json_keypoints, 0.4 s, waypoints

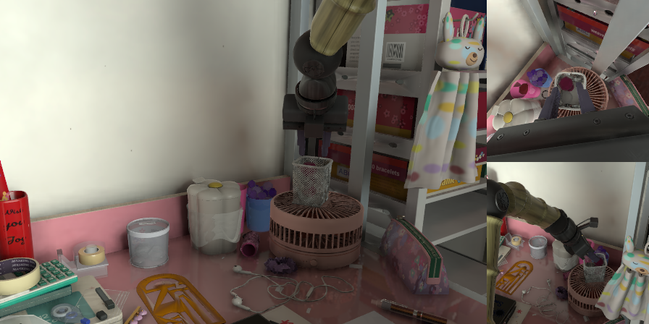R 522 405 211, 59 -2 -80, -3 -100 1, 32. Camera -336 426 394, 96 13 -24, 14 -99 2
{"arm": {"points": [450.7, 408.0, 307.6, 522.9, 430.9, 210.9, 521.3, 379.2, 211.4]}}

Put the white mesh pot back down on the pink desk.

{"arm": {"points": [457.0, 407.6, 288.1, 528.9, 431.1, 191.4, 527.7, 379.3, 191.9]}}
